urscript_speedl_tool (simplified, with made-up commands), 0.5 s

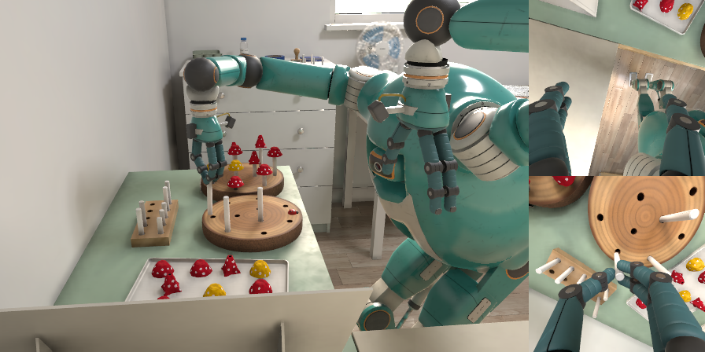R -137 388 980, 0 100 0, 71 0 -71, 1, tips 0 -10 145, 12 8 147, -12 8 147. L 221 265 631, 0 100 0, -27 0 96, 126, tips 0 75 145, 12 -74 147, -12 -74 147. Base. Camera 528, -1 37 93, 100 1 0

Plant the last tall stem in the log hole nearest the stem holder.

right: speedl(in_tool([0.009, 0.003, 0.010, -0.04, 0.01, 0.00]), a=5)
right: rq_move(255)
right: set_thumb([0.000, 0.000, 0.000])
right: set_index([0.000, 0.000, 0.000])
right: set_middle([0.000, 0.000, 0.000])
left: speedl(in_tool([0.000, 0.000, 0.000, 0.00, 0.00, 0.00]), a=5)
left: rq_move(0)
left: set_thumb([0.000, 0.000, 0.000])
left: set_index([0.000, 0.000, 0.000])
left: set_middle([0.000, 0.000, 0.000])
set_base([0.000, 0.000, 0.000])
